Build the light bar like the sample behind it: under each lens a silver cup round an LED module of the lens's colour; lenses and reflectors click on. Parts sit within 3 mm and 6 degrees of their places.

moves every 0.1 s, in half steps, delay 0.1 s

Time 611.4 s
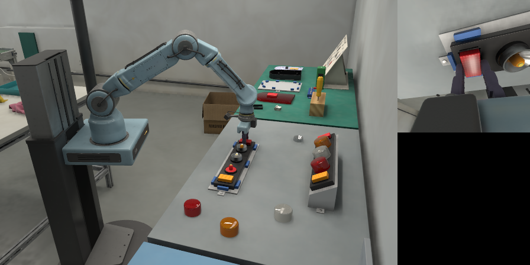C525 R547669592500600499465499407029e487563590

hold
R500500504
hold
hold
hold
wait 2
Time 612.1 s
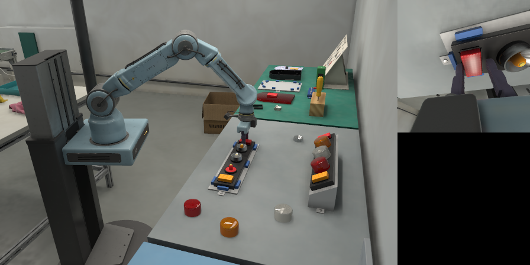C525 R547669593500600500465500406038e487563590

R516486503500496496500
R535474508499492490500
R561480516497486482500
R583494522498482476514
R593500524498480474500
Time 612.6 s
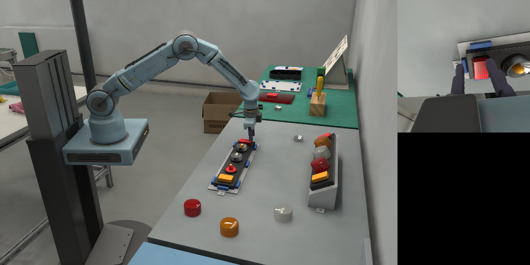C525 R557665595510600499472502404038e487563591

R595500525496478474500
R594500527496478472500
R594500529498480472500
R594498527498480472500
R594500527496480472500
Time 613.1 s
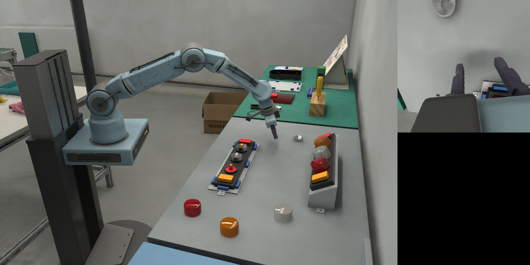C525 R583665602534594501493504400052e494576593

R592500526496480472500
R588498526498480474500
R573500519498484478500
R551502514499488484500
R526500508
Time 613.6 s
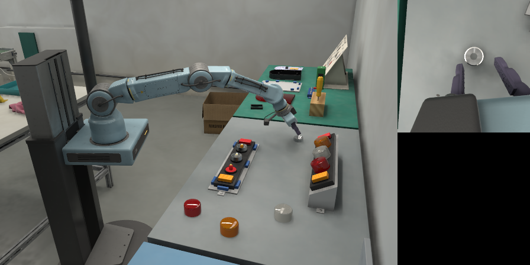C525 R605665609553584506511500401052e500597596

R510500501
R502500500500500498500
hold
hold
R500520498
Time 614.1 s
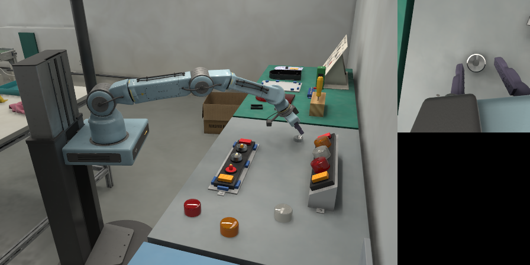C525 R607665609555583507512500401052e500602596

R500542498
R500550500
R500540500
R500524500
R500510500500500500486
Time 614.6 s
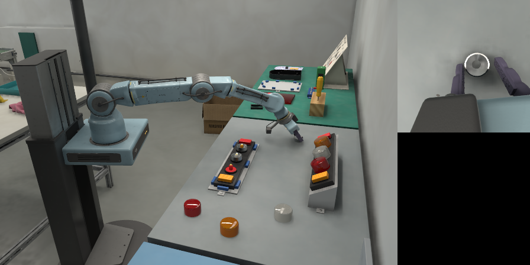C525 R607675609555583507512500401052e501609596

R500502500
R500502498
hold
hold
R496474496500500500497
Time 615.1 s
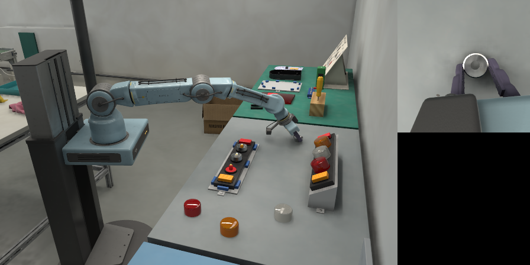C525 R607675609556583507512500401041e501610596

R491448491500502500500
R477436478500504500500
R464444469500506500500
R451454457500508500500
R438472446500510502500
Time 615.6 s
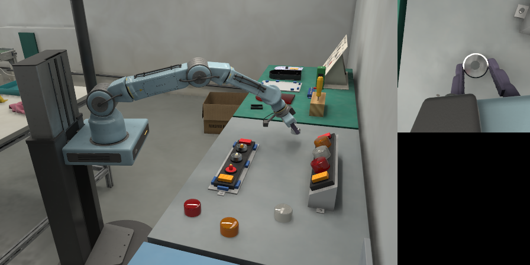C525 R601662603556583505509500400041e499591593

R428490435500512502500
R424498433500514500500
R421500430500514500500
R422502432500512502500
R423502430500512502500
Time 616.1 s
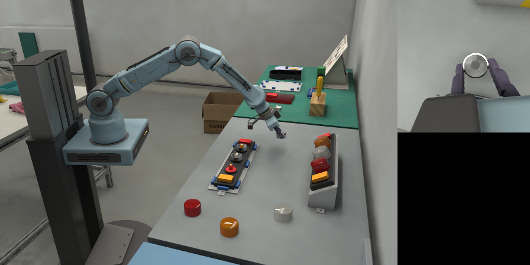C525 R581659585556583498496500400041e490568586

R423504430500514500500
R422502432500514500500
R422502432500512502500
R423502430500512502500
R423502430500514500500
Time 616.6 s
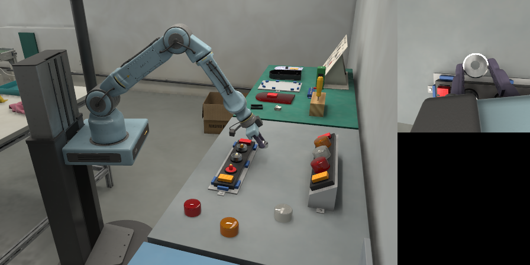C525 R559660566555583491484500401041e481555580

R423502430500514500500
R422502432500514500500
R423502430500514500500
R425500431500512502500
R432502437500512502500
